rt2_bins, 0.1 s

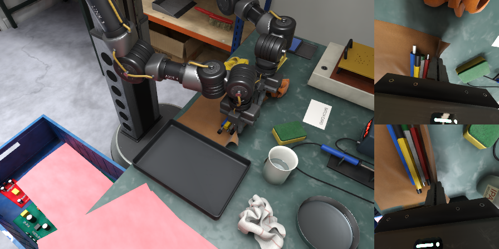R 485 -113 54, 9 8 -99, 100 -1 9, 2. L 487 33 55, 9 -9 -99, 100 -1 9, 2. Base. Camera 637 -634 741, -35 51 -79, 83 56 0

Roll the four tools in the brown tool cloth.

0 125 128 129 128 124 128 248 124 128 130 128 124 128 248 128 128 128
